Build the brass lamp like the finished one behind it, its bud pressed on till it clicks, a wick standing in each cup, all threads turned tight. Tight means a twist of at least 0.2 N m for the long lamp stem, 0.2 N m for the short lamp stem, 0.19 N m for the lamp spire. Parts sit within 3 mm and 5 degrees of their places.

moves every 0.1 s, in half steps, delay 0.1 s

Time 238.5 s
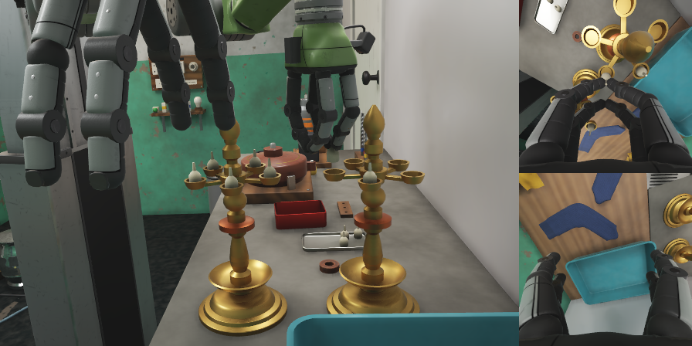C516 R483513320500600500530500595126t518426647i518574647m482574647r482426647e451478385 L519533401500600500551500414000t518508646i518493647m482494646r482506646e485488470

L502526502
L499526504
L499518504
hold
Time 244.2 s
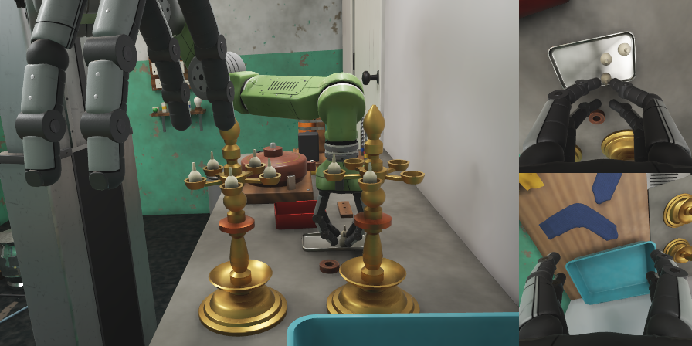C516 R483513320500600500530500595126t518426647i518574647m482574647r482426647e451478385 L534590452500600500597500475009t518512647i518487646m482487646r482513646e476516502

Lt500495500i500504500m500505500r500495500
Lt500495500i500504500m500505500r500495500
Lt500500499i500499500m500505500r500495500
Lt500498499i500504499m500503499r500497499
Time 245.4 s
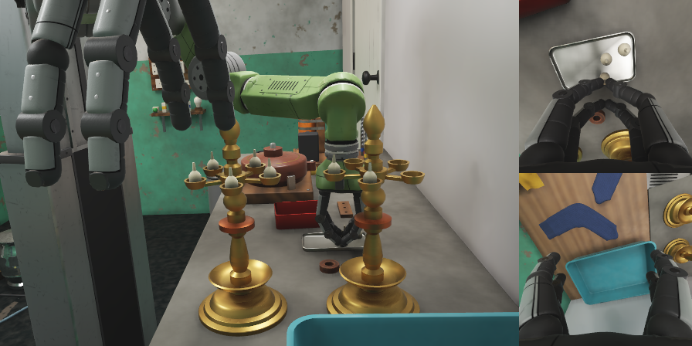C516 R483513320500600500530500595126t518426647i518574647m482574647r482426647e451478385 L534589452500600500597500475000t518506647i518490647m482494646r482506646e476516503

L505432495500494500500i500506498
L515416487500490500500
L523408478502486500500
L533406468502484500500
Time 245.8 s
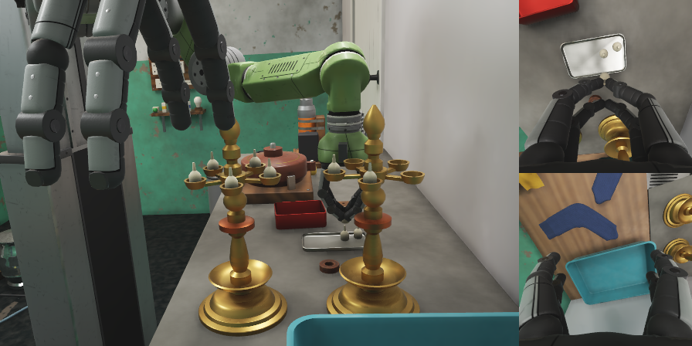C516 R483513321500600500530500595126t518426647i518574647m482574647r482426647e451478385 L536575450501600499598499479000t518506647i518490647m482493646r482506646e477513502

L538410461500482502500i500507497m500505498r500495498
L541414457500480502500
L544418454500478500500
L543422449500478500500
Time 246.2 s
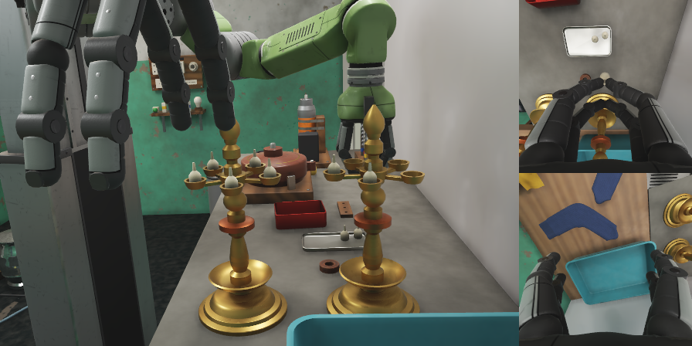C516 R483513320500600500530500595126t518426647i518574647m482574647r482426647e451478385 L544555442500600500600500492000t518506647i518490647m482493646r482506646e487506493

L541424447500478500500
Re500502498 L540426441500478500500i500506498m500504498r500496498e552436443
L538432434500476500500
L533440425498476498500
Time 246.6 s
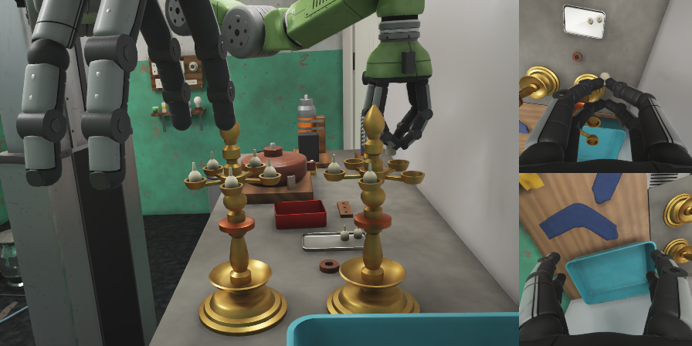C516 R483513321500600500530500595126t518426647i518574647m482574647r482426647e451479385 L553539429500600500600500509000t518506647i518490646m482493646r482506646e498494481

L527450418498478498500
L513456415498480500500
L497462416498482500500
L479472424498484500500i500507497m500505498r500495498
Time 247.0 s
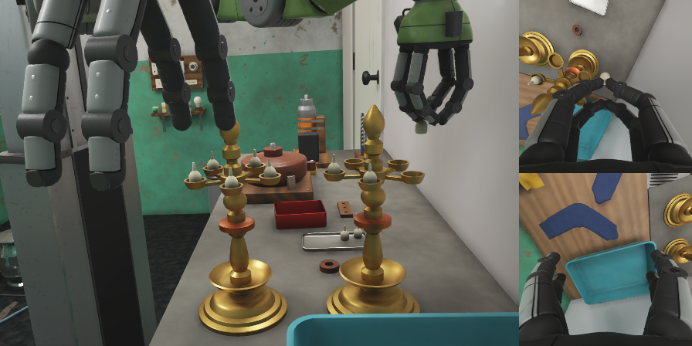C516 R483513320500600500530500595126t518426647i518574647m482574647r482426647e451479385 L559527411500600501596500526000t518506647i518490647m482493646r482506646e508481466

L466482436498486498500t500495498i500508497m500506498r500494498
L463500452498488498500
L469514463498492500500
L476528477498494500500t500496498i500506497m500504498r500496498
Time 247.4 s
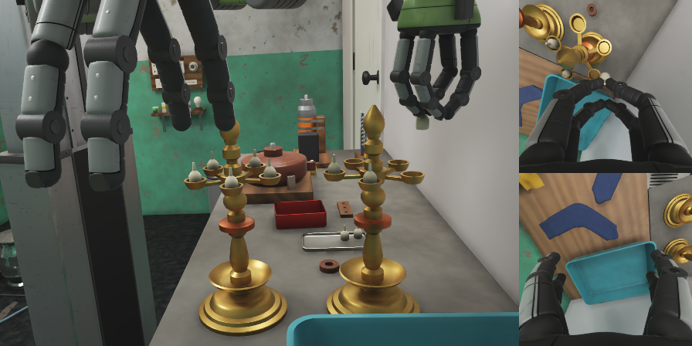C516 R483513320500600500530500595126t518426647i518574647m482574647r482426647e451479385 L553524396500600501593499537000t518506647i518491647m482493646r482506646e507476457

L484534487498494500500i500505498
L493534494
L498526500498496500500
L497516504
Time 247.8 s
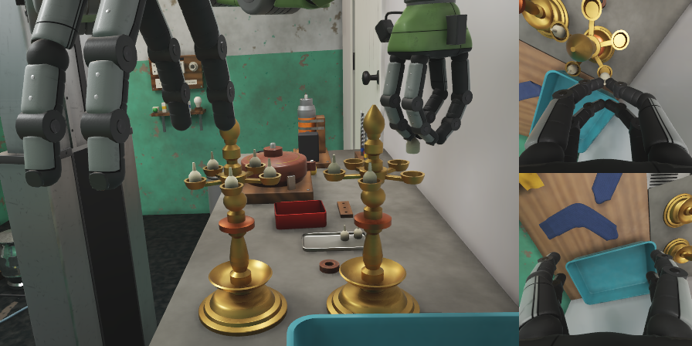C516 R483513320500600500530500595126t518426647i518574647m482574647r482426647e451479385 L550531392500600501591500541000t518506647i518490646m482493646r482506646e506478455

L497508504
L497502504
hold
hold
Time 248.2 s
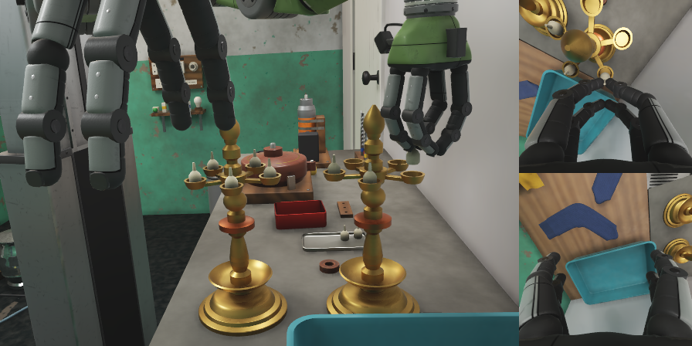C516 R483513320500600500530500595126t518426647i518574647m482574647r482426647e451478385 L550534392500600500591500542000t518506647i518490646m482493646r482506646e505480455

hold
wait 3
L499510504
L500524502
L500524502
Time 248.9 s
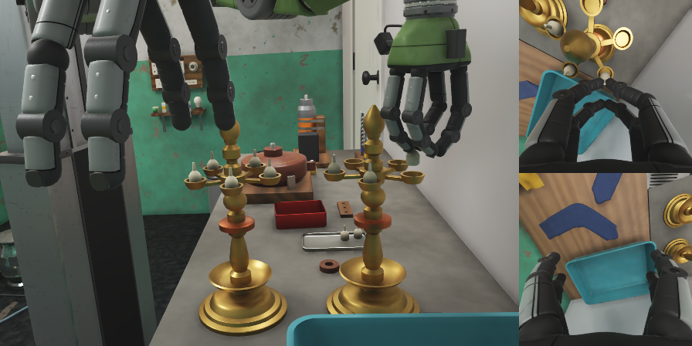C516 R483513320500600500530500595126t518426647i518574647m482574647r482426647e451478385 L550535392500600500591500542000t518506647i518490646m482493646r482506646e505480455

L500516502
hold
hold
L497498505
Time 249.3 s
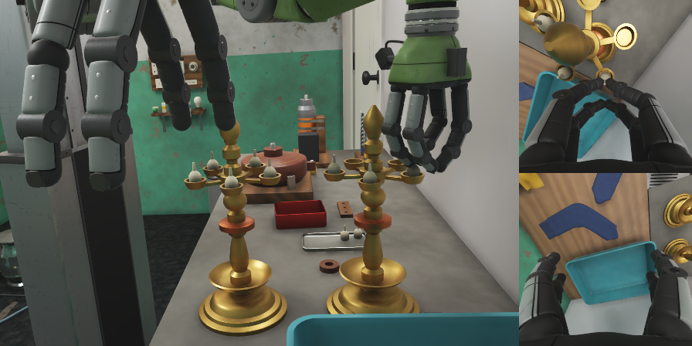C516 R483513320500600500530500595126t518426647i518574647m482574647r482426647e451479385 L550539391500600500591500542000t518506647i518490646m482493646r482506646e505481455

hold
Lt500497499i500505498m500503499r500497499
Lt500499500i500502500m500501500r500499500
Lt500501500i500499500m500499500r500501500
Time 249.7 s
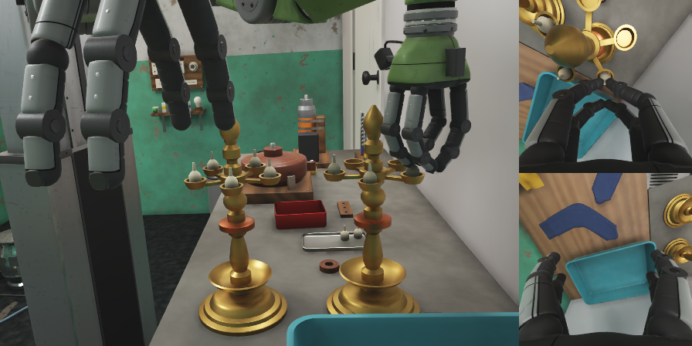C516 R483513320500600500530500595126t518426647i518574647m482574647r482426647e451479385 L550539392500600500591500542000t518506647i518490646m482493646r482506646e505481455

Lt500501500i500498500m500499500r500501500
Lt500502500i500498500m500498500r500502500
Lt500503500i500497500m500497500r500503500
Lt500506500i500495500m500495500r500506500
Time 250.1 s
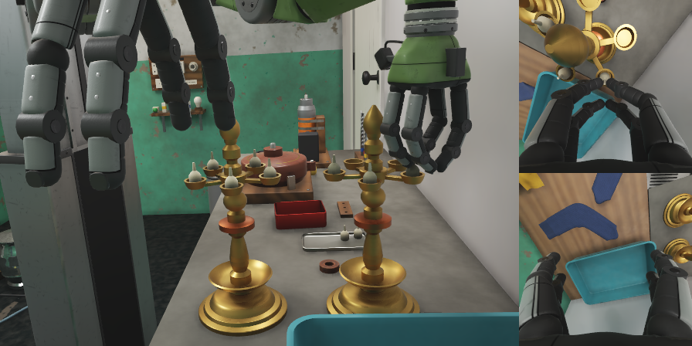C516 R483513320500600500530500595126t518426647i518574647m482574647r482426647e451479385 L550539392500600500591500542004t518509647i518488647m482491646r482508646e505481455

Li500497500m500495500r500506500
Li500499500
hold
L499494504
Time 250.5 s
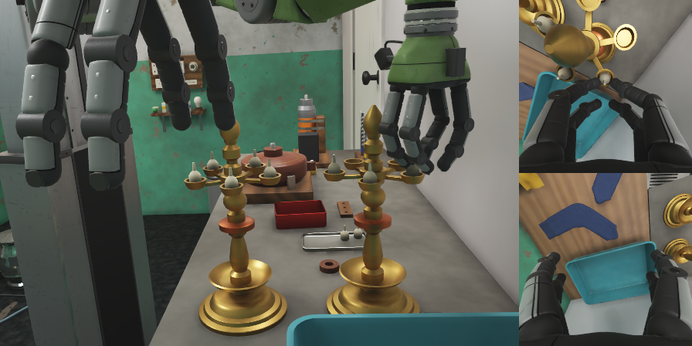C516 R483513320500600500530500595126t518426647i518574647m482574647r482426647e451479385 L550539392500600500591500542013t518514647i518485647m482487646r482514646e505481455

L499474504
L501454506500496500500
L511450518500490500500
L524458533500486500500
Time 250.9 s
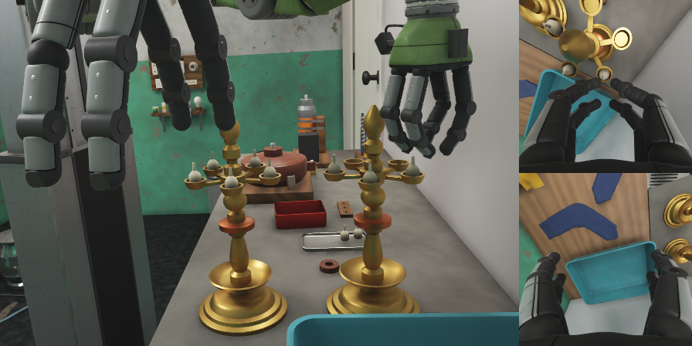C516 R483513320500600500530500595126t518426647i518574647m482574647r482426647e451478385 L551532392500600500590500544012t518514647i518486647m482486646r482514646e505480455

L542478555500478500500
L554500574500470500500
L548518587500466500500
L532528594502462500500
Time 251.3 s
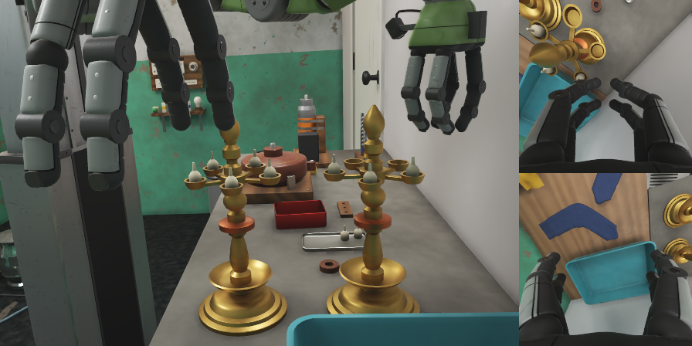C516 R483513320500600500530500595126t518426647i518574647m482574647r482426647e451478385 L561530405500600500580500560012t518514647i518486647m482486646r482514646e509481461

L515536597502460500500
L501540596500458500500
L489546594500456500500
L482552590502456500500
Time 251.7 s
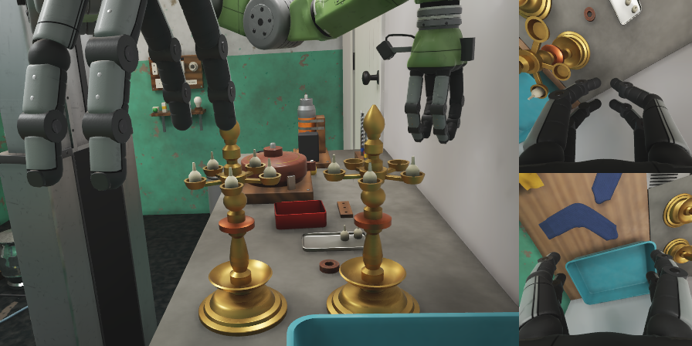C516 R483513320500600500530500595126t518426647i518574647m482574647r482426647e451478385 L564538425500600499558500581012t518514647i518486647m482486646r482514646e508492474

L477558585502456500500
L476562581500456500500
L472566578500456500500
L469568575502456500500
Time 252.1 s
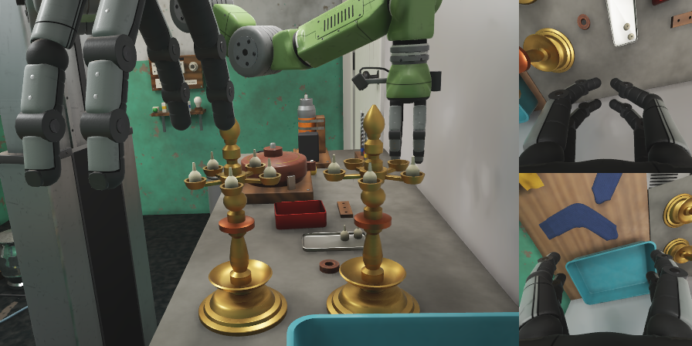C516 R483513320500600500530500595126t518426647i518574647m482574647r482426647e451478385 L559551443501600499528500596012t518514647i518486647m482486646r482514646e499505487

L467572573502458500500
L468574567500462500500
L471572562500466500500
L475570554500470500500
